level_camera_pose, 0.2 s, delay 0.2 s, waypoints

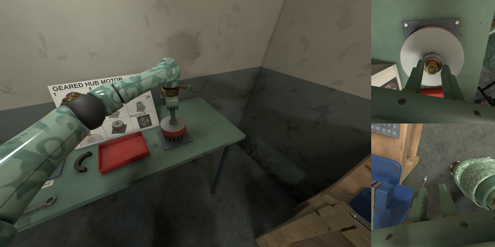R 496 328 -54, 1 100 -1, -56 0 -83, 21. L -60 352 469, 0 100 0, 17 0 -99, 30. Base. Camera 483, 0 64 77, 100 0 0
R624582236501600499444500417021 L485588367500600500517500401030 B500500500

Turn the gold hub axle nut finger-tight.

L485588367500600499588500453030
